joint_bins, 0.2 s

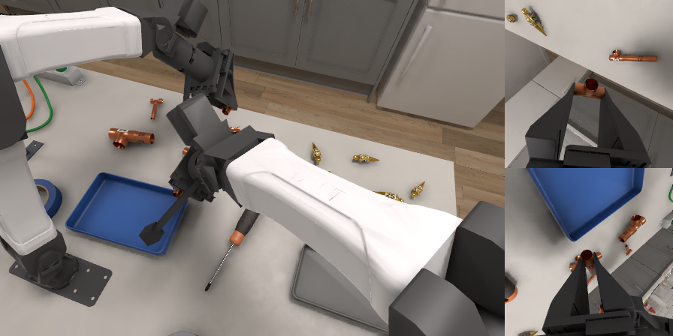R joints 58 12 104 27 88 66, 259 114 109, 29 54 -79, 2 82 57, 14. L joints 15 21 89 34 69 18, 490 108 112, 44 -48 -76, 18 87 -45, 38. Camera 58 -100 579, 52 17 -84, 33 -95 0

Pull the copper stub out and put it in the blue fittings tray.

147 143 108 133 133 127 13 113 138 114 143 127 92 93
